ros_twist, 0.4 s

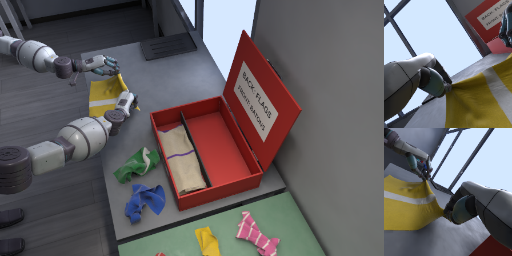R 918 0 75, 29 42 -86, 48 71 51, 0, tips 16 57 150, 29 64 154, 6 66 153. L 890 247 89, 69 1 -72, -72 0 -69, 0, tips 21 -52 152, 28 -70 154, 6 -65 153. Base. Camera 847 -1112 1254, 20 59 -78, 95 -32 0

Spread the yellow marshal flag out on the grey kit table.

right_twist: {linear: {x: 0.002, y: 0.000, z: 0.001}, angular: {x: 0.03, y: -0.02, z: 0.00}}
right_gripper: {position: 0.000}
right_thumb: {thumb_x: 0.000, thumb_y: 0.000, thumb_z: 0.000}
right_index: {index_x: 0.000, index_y: 0.000, index_z: 0.000}
right_middle: {middle_x: 0.000, middle_y: 0.000, middle_z: 0.000}
left_twist: {linear: {x: -0.003, y: 0.000, z: 0.009}, angular: {x: 0.01, y: -0.26, z: 0.00}}
left_gripper: {position: 0.000}
left_thumb: {thumb_x: 0.000, thumb_y: 0.000, thumb_z: 0.000}
left_index: {index_x: 0.000, index_y: 0.000, index_z: 0.000}
left_middle: {middle_x: 0.000, middle_y: 0.000, middle_z: 0.000}
cmd_vel: {linear: {x: 0.000, y: 0.000}, angular: {z: 0.000}}
